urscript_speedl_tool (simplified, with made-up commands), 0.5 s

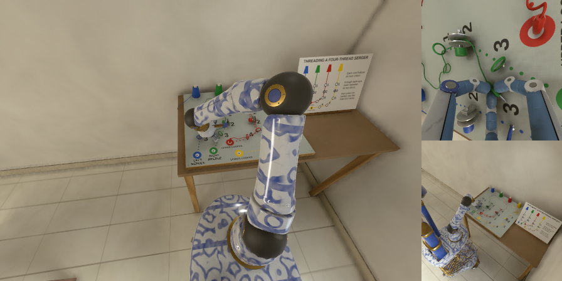R 8 597 529, 28 84 47, -44 54 -71, 9, tips 0 -12 131, 12 6 132, -12 6 132. Base. Head -6 51. Camera 1386, 0 78 62, 100 0 0

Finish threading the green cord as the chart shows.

speedl(in_tool([0.000, 0.003, 0.007, 0.00, 0.00, 0.00]), a=5)
rq_move(242)
set_thumb([0.000, 0.000, 0.000])
set_index([0.000, 0.000, 0.000])
set_middle([0.000, 0.000, 0.000])
set_base([0.000, 0.000, 0.000])
set_head([0.00, 0.00])
